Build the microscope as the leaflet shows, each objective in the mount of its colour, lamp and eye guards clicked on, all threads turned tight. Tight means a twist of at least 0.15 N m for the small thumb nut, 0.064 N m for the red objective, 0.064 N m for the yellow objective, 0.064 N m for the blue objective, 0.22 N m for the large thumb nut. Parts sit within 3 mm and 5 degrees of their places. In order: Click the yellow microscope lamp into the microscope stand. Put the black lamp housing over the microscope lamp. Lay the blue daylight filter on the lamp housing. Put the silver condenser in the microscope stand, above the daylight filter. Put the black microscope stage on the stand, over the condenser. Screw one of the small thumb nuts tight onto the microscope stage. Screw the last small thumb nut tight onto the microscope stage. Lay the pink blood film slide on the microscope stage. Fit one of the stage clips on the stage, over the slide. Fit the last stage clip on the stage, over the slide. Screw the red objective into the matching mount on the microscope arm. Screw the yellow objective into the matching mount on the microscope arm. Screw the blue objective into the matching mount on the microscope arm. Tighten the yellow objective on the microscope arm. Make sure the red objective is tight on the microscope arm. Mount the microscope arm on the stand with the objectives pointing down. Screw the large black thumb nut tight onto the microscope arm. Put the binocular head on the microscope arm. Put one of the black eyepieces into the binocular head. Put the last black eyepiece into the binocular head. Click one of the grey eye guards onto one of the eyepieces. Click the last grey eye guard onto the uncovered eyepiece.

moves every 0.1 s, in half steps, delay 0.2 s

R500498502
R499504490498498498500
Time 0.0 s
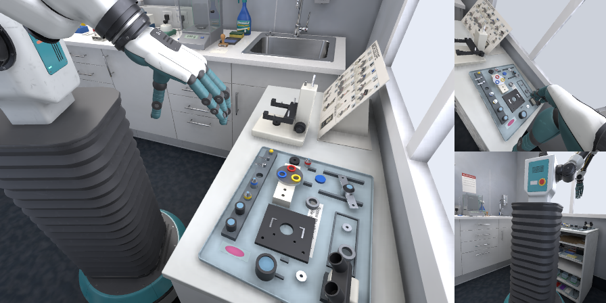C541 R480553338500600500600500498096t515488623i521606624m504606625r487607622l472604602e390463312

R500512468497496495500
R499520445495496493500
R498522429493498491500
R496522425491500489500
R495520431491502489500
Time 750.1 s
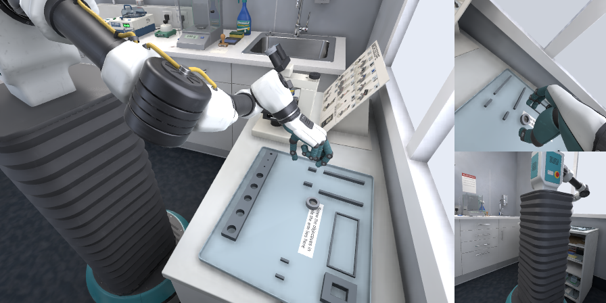C541 R551615364503600494588495453048t515515624i524578625m506578625r490541566l479539560e472544324

R510546457506514503500
R506530473504510501500
R502516484
R501504494500502500500
hold
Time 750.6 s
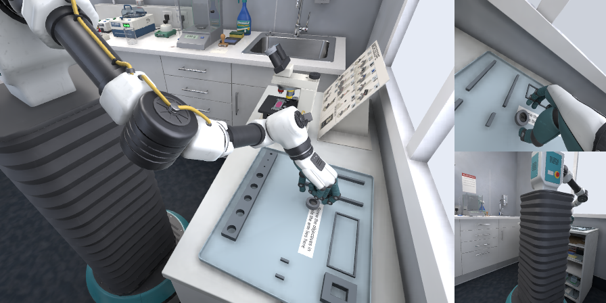C541 R555629352500600500580500441048t515515624i524578625m506578625r490541566l479539560e468554326

hold
hold
R498510502
R498524502
R498530502
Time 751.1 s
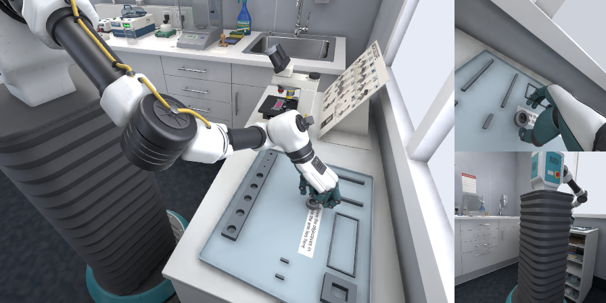C541 R555631351500600500580500440048t515515624i524578625m506578625r490541566l479539560e468555327

R500522502500500498500
R500512502
hold
R498496502
hold
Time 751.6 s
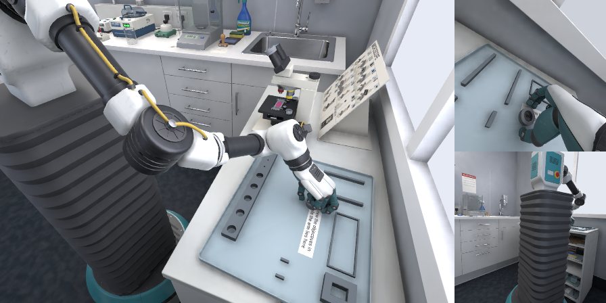C541 R555636351500600500580500440048t515515624i524578625m506578625r490541566l479539560e465561331

hold
Rt500505500i500495500m500496500
hold
Rt500505500m500496500
Rt500504500i500496500m500496500
Rt500504500i500496500m500496500
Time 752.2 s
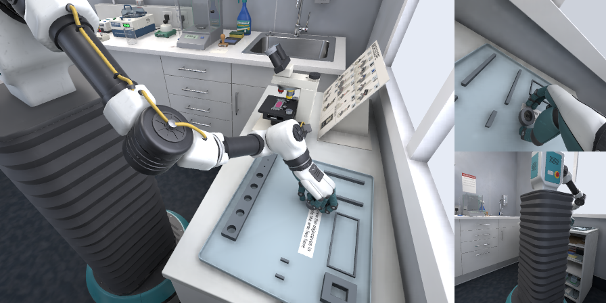C541 R555636351500600500580500440041t515519624i524574625m506575625r490541566l479539560e465561331

Rt500504500i500496500m500496500
Rt500504500i500496500m500496500
Rt500501500i500499500m500496500
Rt500499500i500501500m500496500
Rt501506499i499497500m500498500
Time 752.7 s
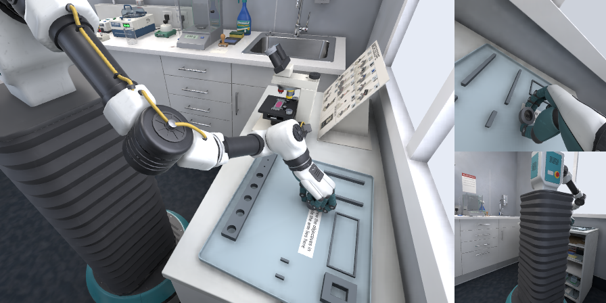C541 R555636351500600500580500440031t515523625i524569625m506569625r490541566l479539560e465561331

Rt502521494i499491498m500493497r500500498l500501498
Rt502528492i499487497m500490496r500500497l501500497
R498490502t502525492l501501497
R498482502i498487496m500489496r500500497l501501497
R501464506498498500500t502525492i498486496r500500497
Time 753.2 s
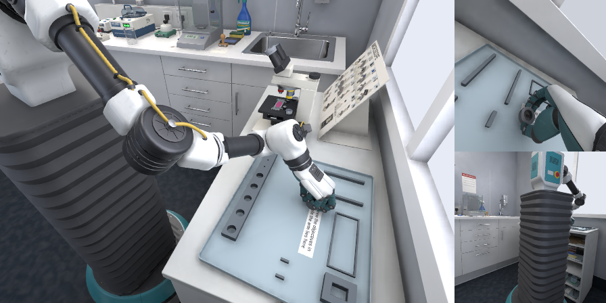C541 R555636351500600500580500440027t515526624i524569625m506568625r490541563l479539557e465561330

R504444519494494501500m499488496l500500498
R510424544486484500500t503526491r500500497l500500498
R516412575478474499500t503527491i498486496m499488495l500500498
R519406599474466498500i497485496r500501497l500501498
R515404609476464501500t504529489i497484495m500487494l500501498
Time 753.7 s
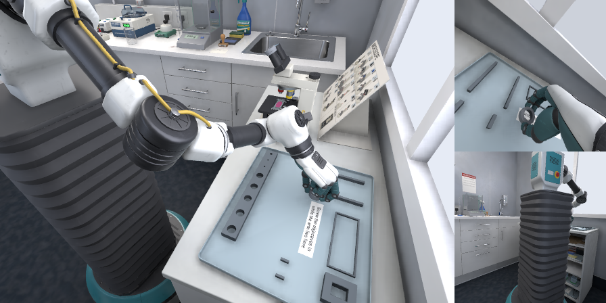C541 R556624357501600494584496447027t515526624i524569625m506567625r490541559l479540554e469556330

R511404611480464499500t504533487i497482494m500485494
R505402610482462498500t504534487r499501499l500501499
R500402607484462498500r499501499l500501499
R494400604486462498500
R490400604488460496500
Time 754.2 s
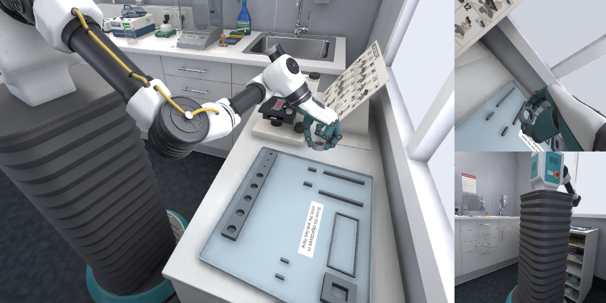C541 R560600383507597476597487477027t515526624i523568625m506567624r490542557l478542551e473566348

R486402603491460495500
R482402603491458493500
R476400604491456491500
R470402603489454488500
R464406602488454486500
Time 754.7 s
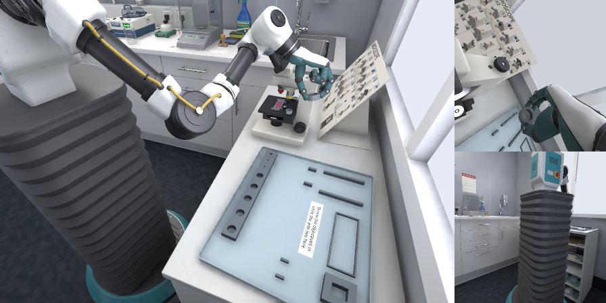C541 R558575409521594472597482514027t515526624i523568625m506567624r490542556l478542551e474571370

R458414603488454486500
R451422608486452486500
R443440611484452488500
R436462614481452489500
R433488604481458493500
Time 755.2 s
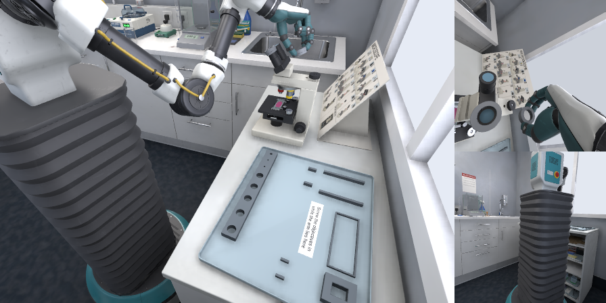C541 R549553436542587475581476553027t515526624i523568625m506567624r490542556l478542551e468572399

R438510586482468498500
R456522559486478502500
R480528532492486503500
R497524510496494501500
hold
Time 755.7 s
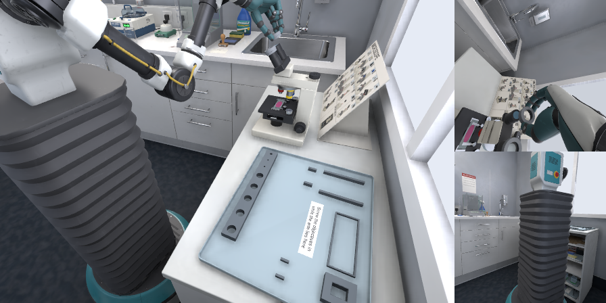C541 R535553458552582476561484578027t515526624i523568625m506567625r490542556l478542551e455573416

hold
hold
hold
R496496501
R498496500500498500500
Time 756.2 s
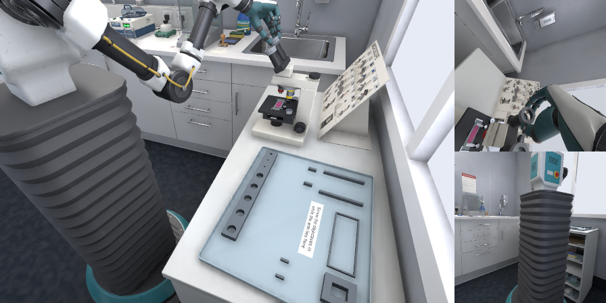C541 R536556459552582476560485579027t515526624i523568625m506567625r490542556l478542551e455574415

R499498496502498502500
R497498492503498505500
R497498494504500503500
hold
R500502498
